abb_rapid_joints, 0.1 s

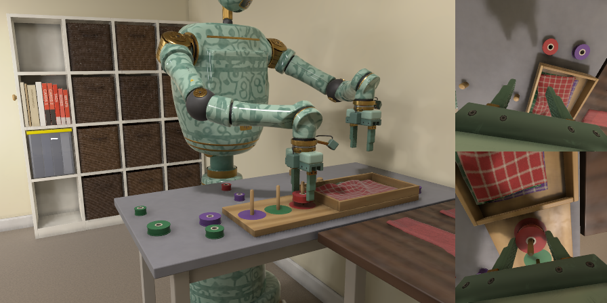R joints 60 18 -64 65 86 -105 -2, 546 -154 835, 0 -1 -100, 97 -26 1, 57. L joints 59 28 -56 85 101 -125 -16, 517 187 919, -1 0 -100, 97 -24 0, 62. Torso joints 368. Base. Camera 1181 -948 1155, -75 63 -20, 64 77 -2
T_ROB_R: MoveAbsJ [59.5,18.3,-63.7,64.7,86.1,-104.8,-2.4], vmax, fine, tool0;
T_ROB_R: g_MoveTo 56.9;
T_ROB_L: MoveAbsJ [59.2,28.5,-55.7,85.3,101.1,-124.8,-16.0], vmax, fine, tool0;
T_ROB_L: g_MoveTo 61.9;
Set_torso [367.6];
Set_base [0.0,0.0,0.0];

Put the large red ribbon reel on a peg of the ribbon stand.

T_ROB_R: MoveAbsJ [59.1,18.1,-63.8,64.2,85.4,-103.8,-3.0], vmax, fine, tool0;
T_ROB_R: g_MoveTo 51.1;
